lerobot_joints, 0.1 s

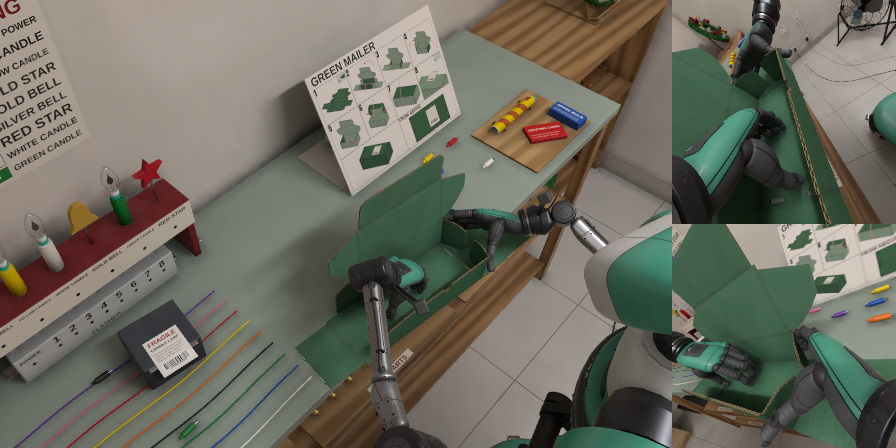R joints -15 14 29 120 80 -58 16, 430 -276 55, 31 86 -41, 94 -34 0, 96, tips 13 -31 111, 21 125 111, 4 122 114, -12 120 114, -29 116 93. L joints 66 8 -64 73 80 -71 -50, 479 -121 17, 1 -1 -100, 19 98 -1, 76, tips 15 -2 125, 21 -92 125, 4 -92 125, -12 -93 122, -28 -94 108. Torso joints 220. Base. Camera 221 587 1142, 33 -55 -76, -86 -51 0
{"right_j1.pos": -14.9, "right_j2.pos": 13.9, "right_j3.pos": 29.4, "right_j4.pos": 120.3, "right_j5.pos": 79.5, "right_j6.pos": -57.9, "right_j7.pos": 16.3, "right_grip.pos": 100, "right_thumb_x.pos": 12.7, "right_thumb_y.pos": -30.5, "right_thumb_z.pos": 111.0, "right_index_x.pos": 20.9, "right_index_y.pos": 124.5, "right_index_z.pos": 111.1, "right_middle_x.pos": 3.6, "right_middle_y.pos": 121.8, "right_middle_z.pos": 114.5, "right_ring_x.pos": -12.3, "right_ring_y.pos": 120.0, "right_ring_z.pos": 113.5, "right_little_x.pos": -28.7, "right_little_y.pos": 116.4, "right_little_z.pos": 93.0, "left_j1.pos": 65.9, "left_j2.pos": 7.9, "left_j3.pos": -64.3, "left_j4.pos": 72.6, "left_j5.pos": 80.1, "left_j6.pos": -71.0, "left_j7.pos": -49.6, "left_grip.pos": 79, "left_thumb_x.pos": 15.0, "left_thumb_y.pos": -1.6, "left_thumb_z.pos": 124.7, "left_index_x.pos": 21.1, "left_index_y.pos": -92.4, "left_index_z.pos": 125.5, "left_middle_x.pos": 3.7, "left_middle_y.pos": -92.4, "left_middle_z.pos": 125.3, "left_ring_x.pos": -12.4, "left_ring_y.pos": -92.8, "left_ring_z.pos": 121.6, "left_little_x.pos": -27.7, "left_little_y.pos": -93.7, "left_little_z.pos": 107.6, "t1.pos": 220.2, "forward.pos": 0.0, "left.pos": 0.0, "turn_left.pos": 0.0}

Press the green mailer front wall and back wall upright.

{"right_j1.pos": -14.5, "right_j2.pos": 14.2, "right_j3.pos": 29.1, "right_j4.pos": 120.0, "right_j5.pos": 79.1, "right_j6.pos": -57.9, "right_j7.pos": 16.9, "right_grip.pos": 100, "right_thumb_x.pos": 14.6, "right_thumb_y.pos": -28.5, "right_thumb_z.pos": 112.0, "right_index_x.pos": 20.9, "right_index_y.pos": 123.5, "right_index_z.pos": 112.1, "right_middle_x.pos": 3.6, "right_middle_y.pos": 121.3, "right_middle_z.pos": 114.7, "right_ring_x.pos": -12.4, "right_ring_y.pos": 119.8, "right_ring_z.pos": 113.1, "right_little_x.pos": -28.8, "right_little_y.pos": 116.3, "right_little_z.pos": 93.1, "left_j1.pos": 65.3, "left_j2.pos": 7.6, "left_j3.pos": -64.9, "left_j4.pos": 70.8, "left_j5.pos": 79.9, "left_j6.pos": -70.9, "left_j7.pos": -50.8, "left_grip.pos": 63, "left_thumb_x.pos": 14.0, "left_thumb_y.pos": -7.2, "left_thumb_z.pos": 125.3, "left_index_x.pos": 21.1, "left_index_y.pos": -93.1, "left_index_z.pos": 125.5, "left_middle_x.pos": 3.2, "left_middle_y.pos": -88.4, "left_middle_z.pos": 126.3, "left_ring_x.pos": -12.4, "left_ring_y.pos": -92.9, "left_ring_z.pos": 121.6, "left_little_x.pos": -27.6, "left_little_y.pos": -93.8, "left_little_z.pos": 107.8, "t1.pos": 219.4, "forward.pos": 0.0, "left.pos": 0.1, "turn_left.pos": 0.0}
